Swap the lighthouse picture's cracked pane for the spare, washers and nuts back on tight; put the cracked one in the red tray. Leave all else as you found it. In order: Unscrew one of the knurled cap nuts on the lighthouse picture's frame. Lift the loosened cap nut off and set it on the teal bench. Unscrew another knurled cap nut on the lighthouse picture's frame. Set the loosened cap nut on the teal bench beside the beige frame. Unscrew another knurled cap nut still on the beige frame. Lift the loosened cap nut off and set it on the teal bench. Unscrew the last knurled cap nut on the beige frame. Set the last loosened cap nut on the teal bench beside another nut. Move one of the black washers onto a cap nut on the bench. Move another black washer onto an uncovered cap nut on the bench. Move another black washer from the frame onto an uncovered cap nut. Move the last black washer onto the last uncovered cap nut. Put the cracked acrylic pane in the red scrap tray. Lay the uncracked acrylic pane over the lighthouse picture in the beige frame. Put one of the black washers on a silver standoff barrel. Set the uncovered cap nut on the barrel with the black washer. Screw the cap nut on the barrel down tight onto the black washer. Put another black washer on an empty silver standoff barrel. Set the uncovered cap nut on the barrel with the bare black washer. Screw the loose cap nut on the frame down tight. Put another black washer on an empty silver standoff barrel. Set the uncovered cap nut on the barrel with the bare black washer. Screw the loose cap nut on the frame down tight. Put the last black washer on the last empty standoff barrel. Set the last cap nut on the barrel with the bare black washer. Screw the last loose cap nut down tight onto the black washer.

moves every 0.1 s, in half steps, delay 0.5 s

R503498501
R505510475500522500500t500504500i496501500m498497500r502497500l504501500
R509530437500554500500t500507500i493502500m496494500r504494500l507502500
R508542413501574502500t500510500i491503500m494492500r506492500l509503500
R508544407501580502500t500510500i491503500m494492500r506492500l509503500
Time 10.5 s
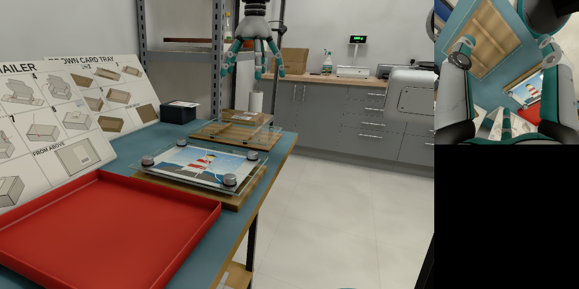C520 R526518461500600500448500414158t500410647i585472647m553573647r447573647l415472647e599399417

R510546408498582501500t500509500i490503500m494492500r506492500l510503500
R510544412498580501500t500506500i490504500m494492500r506492500l510504500
R509538424498568501500t500505500i490504500m494491500r506491500l510504500
R508520458498538501500t500505500i490504500m494491500r506491500l510504500
R504504489t500506500i490503500m494491500r506491500l510503500
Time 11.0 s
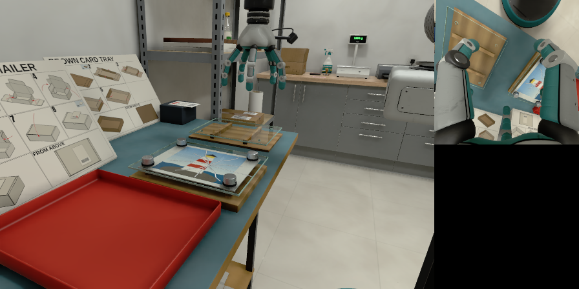C520 R527525447500600501418500443146t500419647i577475647m547565647r453565647l423475647e600398414

Rt500507500i489503500m493491500r507491500l511503500
Rt500508500i489503500m493491500r507491500l511503500
R503498501500500500500t500509500i489503500m493491500r507491500l511503500
Rt500509500i489504500m493491500r507491500l511504500
Rt500509500i489504500m493491500r507491500l511504500
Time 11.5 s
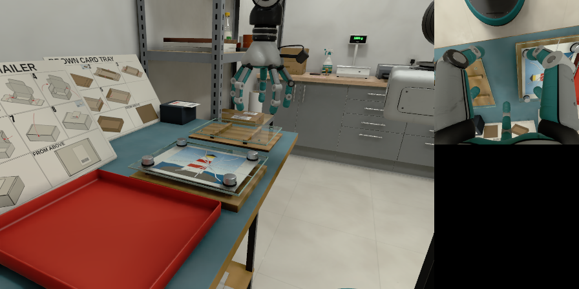C520 R528534428500600501400500495118t500430647i562480647m538552647r462552647l438480647e597399410

Rt500509500i489504500m493490500r507490500l511504500
Rt500509500i489504500m493490500r507490500l511504500 B501499500
Rt500510500i489504500m493490500r507490500l511504500 B508495500
Rt500511499i489503499m493491499r507491499l511503499 B519487500
Rt500511499i494502499m496495499r504495499l506502499 B529480500
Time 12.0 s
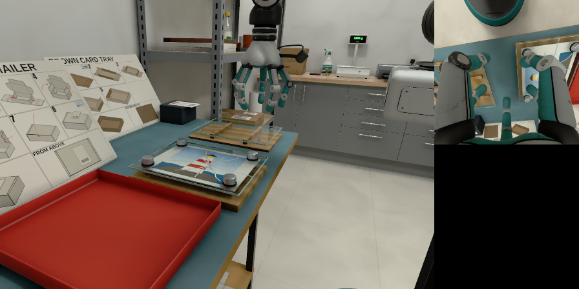C520 R528534429500600500400500495087t500443647i546485647m528539647r472539647l454485647e597399410

Rt500511500i495501500m497496500r503496500l505501500 B532478500
Rt500511500m499498500r501498500 B527482500
Rt500503499i494502498m496495498r504495498l506502498 B516489500
Rt500514494i478507489m487482489r513482489l522507489
Rt500502500i501500500m501500500r499500500l499500500
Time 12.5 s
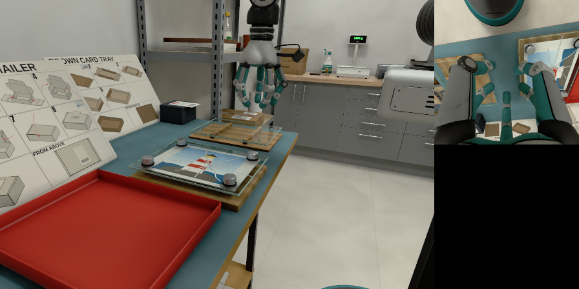C520 R526533434500600501400500494054t500458647i530490647m518525647r482525647l470490647e596399414

Rt500503499i497501499m498497499r502497499l503501499
Rt500510497i490503495m494492495r506492495l510503495
Rt500499502i507498503m504506503r496506503l493498503
hold
hold
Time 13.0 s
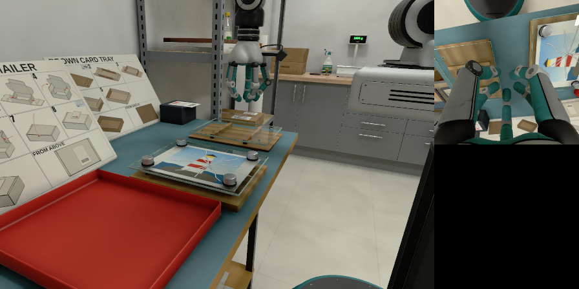C520 R521534445500600500400500495024t500474644i516495642m510514642r490514642l484495642e590398426

hold
hold
R504500498500506500500
R504508485500540500500
R505516469500576500500
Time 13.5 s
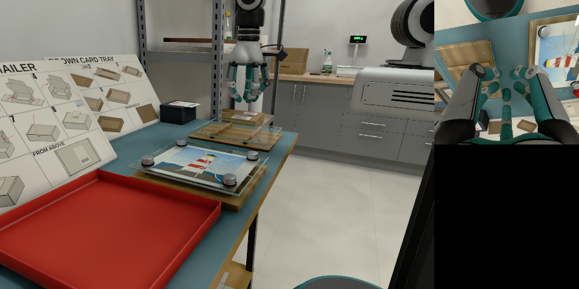C520 R520534445500600500400500495034t500474646i523493646m514520646r486520646l477493646e590399426

R506518462498590501500
R507518461498592501500
R508518462500592500500
R506518462500590500500
R506518462500590500500
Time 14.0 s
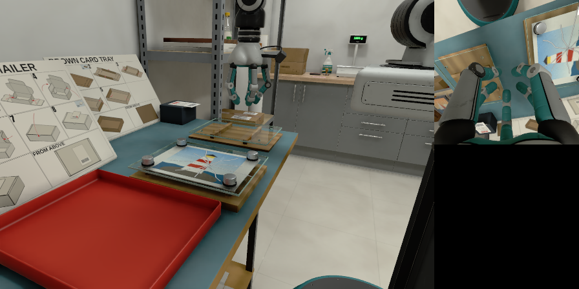C520 R521535442500600500401500515040t500472647i526492647m516522647r484522647l474492647e589399426

R506518462501592502500
R506518462499592503500
R506520463498590501500
R506520463500590500500
R504518462500592500500
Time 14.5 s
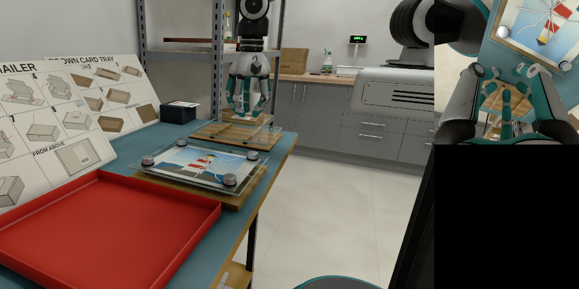C520 R522541432501600500448500585040t500472647i527492647m516522647r484522647l474492647e586400423

R504516462498592501500
R506518462498590501500
R506518462501590502500
R505516464501584502500
R505510479500552500500
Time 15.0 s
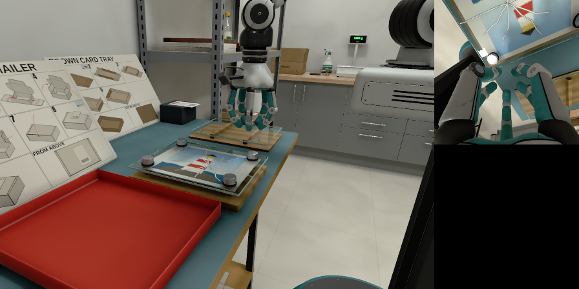C520 R522546421501600501531499595040t500472647i527492647m516522647r484522647l474492647e583401420

R504502494498520501500
R503498501498504501500
hold
hold
hold
